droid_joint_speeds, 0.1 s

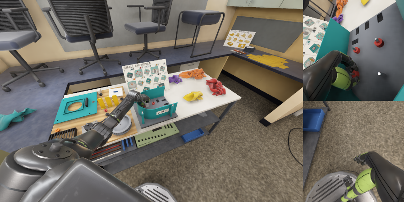R joints -31 14 0 63 84 -17 1, 141 -260 501, 16 70 -69, 54 -65 -53, 96, tips 15 -12 123, 21 106 124, 4 106 125, -13 107 122, -28 104 102. L joints 31 26 -14 69 28 -57 -14, 607 344 796, 6 17 -98, -97 24 -1, 14, tips 15 -31 124, 23 -59 125, 6 -62 125, -10 -43 56, -22 -42 51. Torso joints 455. Base. Head 25 44. Camera 94 35 1427, 65 31 -70, 43 -90 0

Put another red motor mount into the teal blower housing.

[0.00, 0.00, 0.00, 0.00, 0.00, 0.00, 0.00, 0.00, 0.000, 0.000, 0.000, 0.000, 0.000, 0.000, 0.000, 0.000, 0.000, 0.000, 0.000, 0.000, 0.000, 0.000, 0.000, 0.00, 0.00, 0.00, 0.00, 0.00, 0.00, 0.00, 0.84, 0.000, 0.021, 0.011, 0.000, -0.031, 0.000, 0.000, -0.031, 0.001, 0.000, 0.000, 0.000, 0.000, 0.000, 0.000, 0.000, 0.000, 0.000, 0.00, 0.00, 0.00]
